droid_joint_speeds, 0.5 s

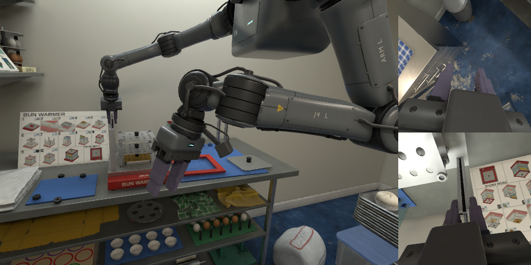R joints 72 42 -93 51 -68 -21 -5, 587 -496 250, 9 -32 -94, 97 25 0, 19. L joints -33 4 3 137 -35 -82 -9, 296 224 262, 34 0 -94, -67 -70 -25, 42. Torso joints 719. Base. Camera 278 633 482, -12 -96 -25, -99 11 5

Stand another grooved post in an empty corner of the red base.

[0.00, 0.00, 0.00, 0.00, 0.00, 0.00, 0.00, 0.42, 0.00, 0.00, 0.00, 0.00, 0.00, 0.00, 0.00, 0.56, 0.000, 0.000, 0.000, 0.000]
